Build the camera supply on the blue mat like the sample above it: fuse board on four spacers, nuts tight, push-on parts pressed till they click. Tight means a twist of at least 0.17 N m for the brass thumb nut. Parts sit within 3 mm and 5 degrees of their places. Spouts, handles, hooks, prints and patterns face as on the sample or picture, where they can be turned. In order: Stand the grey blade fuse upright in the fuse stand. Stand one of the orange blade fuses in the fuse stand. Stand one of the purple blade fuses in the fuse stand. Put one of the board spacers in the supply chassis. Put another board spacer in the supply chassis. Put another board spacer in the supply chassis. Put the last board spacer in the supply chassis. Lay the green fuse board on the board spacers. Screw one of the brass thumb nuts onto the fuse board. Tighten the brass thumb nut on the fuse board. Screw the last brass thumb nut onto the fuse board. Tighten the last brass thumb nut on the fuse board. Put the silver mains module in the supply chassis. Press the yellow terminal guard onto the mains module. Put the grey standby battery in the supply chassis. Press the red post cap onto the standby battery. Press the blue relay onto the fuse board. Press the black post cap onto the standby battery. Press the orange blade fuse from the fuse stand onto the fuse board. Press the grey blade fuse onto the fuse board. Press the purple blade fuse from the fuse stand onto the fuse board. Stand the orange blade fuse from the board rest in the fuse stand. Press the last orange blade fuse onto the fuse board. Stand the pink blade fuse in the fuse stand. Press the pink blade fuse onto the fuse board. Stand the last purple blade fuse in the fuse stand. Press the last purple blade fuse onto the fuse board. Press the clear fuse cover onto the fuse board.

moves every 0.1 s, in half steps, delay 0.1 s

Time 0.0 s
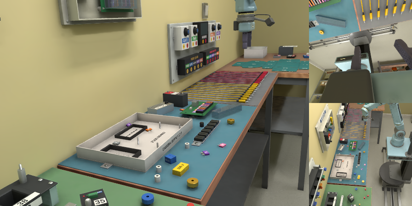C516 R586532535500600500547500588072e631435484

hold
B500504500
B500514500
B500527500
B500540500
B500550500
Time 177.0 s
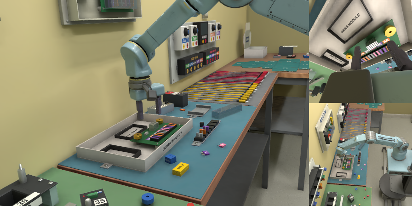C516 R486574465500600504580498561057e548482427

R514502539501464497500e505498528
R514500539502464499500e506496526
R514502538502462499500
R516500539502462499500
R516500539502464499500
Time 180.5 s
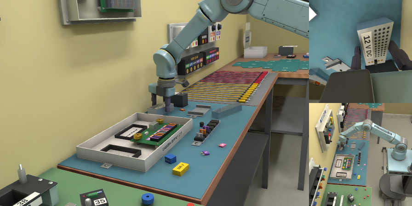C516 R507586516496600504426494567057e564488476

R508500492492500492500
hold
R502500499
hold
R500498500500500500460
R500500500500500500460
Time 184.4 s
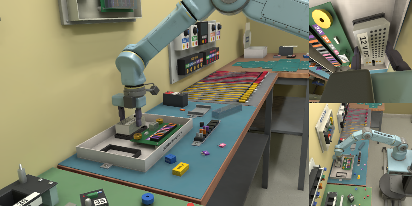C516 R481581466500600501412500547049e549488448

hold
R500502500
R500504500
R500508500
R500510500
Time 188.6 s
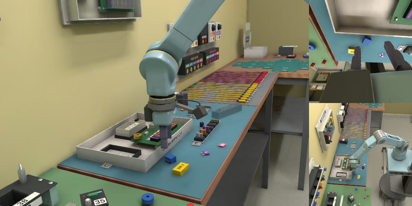C516 R502577413500600501524499597051e558468405

R519508447500536500500
R517514454500534500500
R515520463500528500500
R510522476500520500500
R505518487500512500500
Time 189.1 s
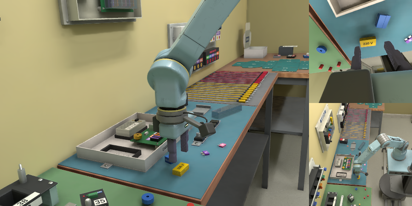C516 R506580401500600501553500585051e561469393

R503510497
hold
R500500500
hold
R500504500
R500518500
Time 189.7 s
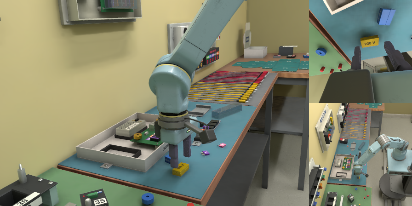C516 R507582400500600501556500583051e560470391

R500534500
R501528502
R502514504500502500500
hold
hold
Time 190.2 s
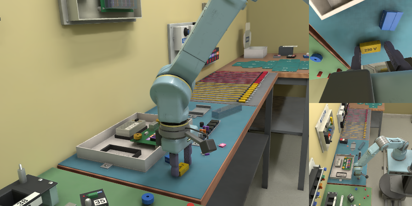C516 R507588401500600501556500583051e558473391

R500500500500500500460
R500500500500500500460
R500500500500500500460
R500500500500500500460
R500500500500500500490
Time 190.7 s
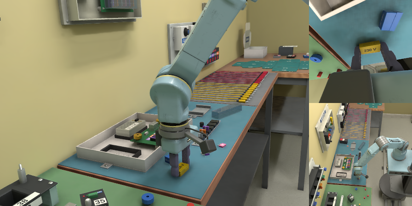C516 R507588401500600501556500583041e558473392

R500500500500500500490
R500500500500500500490
hold
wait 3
R501488502500498500500
R500474504500494500500
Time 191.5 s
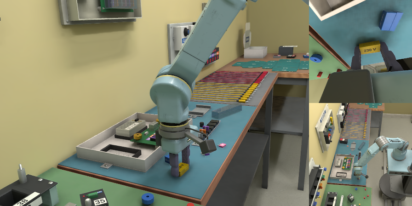C516 R507588401500600501556500583041e558473392

R494462518500484500500
R489458531500474500500
R486462545500468500500
R485472552500464500500
R482482555500464500500
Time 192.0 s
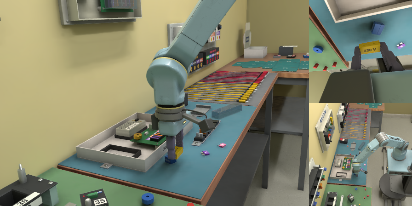C516 R505579407500600501540499591041e560468398

R482486560500464500500
R482490560500462500500
R481494558500464500500
R483498557500464500500
R483498557500464500500
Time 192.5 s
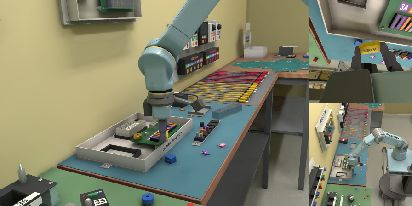C516 R500575423500600501506499600041e558467412

R484498559500464500500
R483500557500464500500
R481500558500464500500
R482500560500464500500
R484500559500464500500
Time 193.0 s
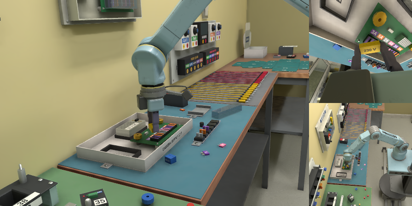C516 R496575439501600501471500596041e555470426

R483498557500464500500
R481500558501464502500
R483500557499464503500
R484498559498464501500
R482500560500464500500
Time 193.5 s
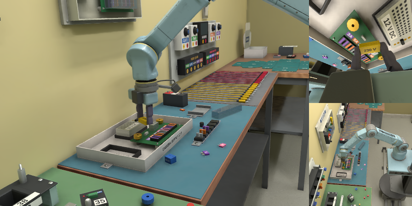C516 R491575455500600501440500580041e554475439

R481500558500464500500e493526535
R483500557500464500500
R484500550500468500500
R487506542500474500500
R492508527501482502500
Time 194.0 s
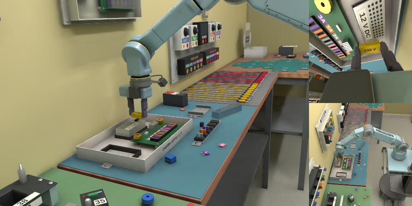C516 R486575470501600500417500556041e553482450

R495510515501488502500
R499506507
hold
hold
hold
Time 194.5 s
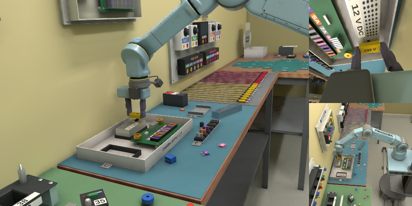C516 R485576475500600501412500547041e552485453

R500504500
R500510500498500501500
R500514500
R500514500
R499516498
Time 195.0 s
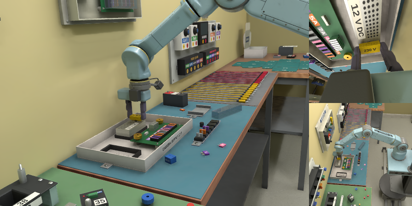C516 R485579475500600500412500547041e552486454

R500520500
R502526499
R502532499
R502532499
hold
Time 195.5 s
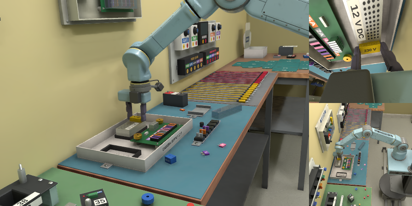C516 R485580475499600501412498547041e552487454

hold
R500514500
R500500500
R500496500
hold
hold
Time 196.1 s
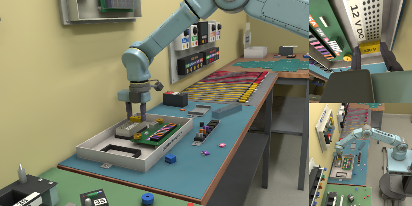C516 R485579475500600500412500547041e552487454

hold
R500498500500498500510
hold
hold
hold
hold
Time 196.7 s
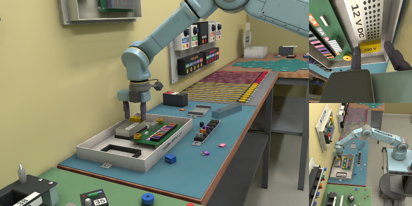C516 R485579475500600500412500547051e552487454

hold
R501498497
R505496496
R504486498500502500500
R503476503500506500500
R506464515500516500500
R512456528500526500500
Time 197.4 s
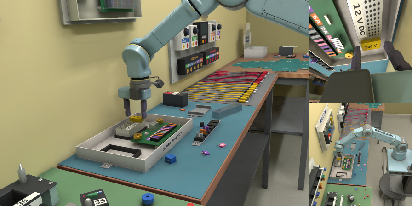C516 R486576475500600500413500548051e553484453

R517462541500532500500
R519476546499536498500
R522486552499538498500
R523492553500538500500
R523496553500538500500
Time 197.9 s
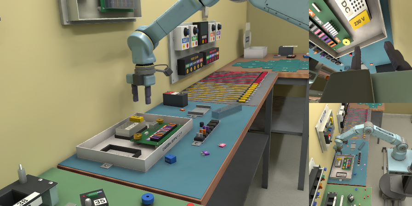C516 R490568485500600500431500573051e557480456

R522500552500536500500
R522502552500536500500
R522502552500536500500
R523504553500538500500
R523506553500538500500
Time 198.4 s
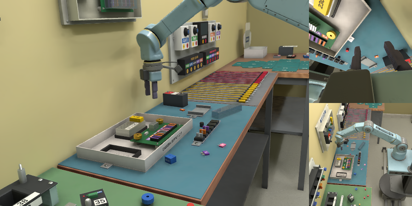C516 R496567500500600500461500592051e559480462

R523504553501536497500
R521504554501536497500
R520504552500536500500
R522504552500538500500
R524504553500538500500
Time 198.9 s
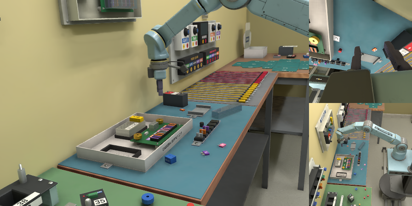C516 R502569514500600500495500600051e560484468

R522506552500536500500
R523506553500536500500
R522504552500536500500
R522504552500538500500
R522504552500538500500
